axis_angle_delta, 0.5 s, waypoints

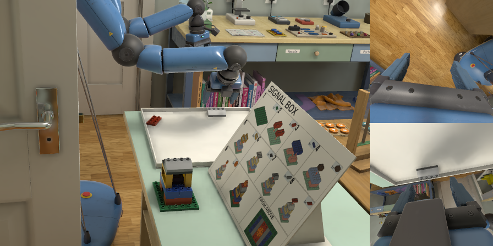R 586 -78 79, -12 55 -82, -98 -20 0, 82. L 521 342 81, 14 0 -99, -68 -73 -10, 94. Base. Camera 470 -1627 673, 0 91 -41, 100 3 7

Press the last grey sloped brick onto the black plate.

right position: 0.3 2.8 -2.3; rotation: 0.98 0.17 -0.08 8.8
left position: 0.0 0.0 0.0
base: 0.0 0.0 0.0
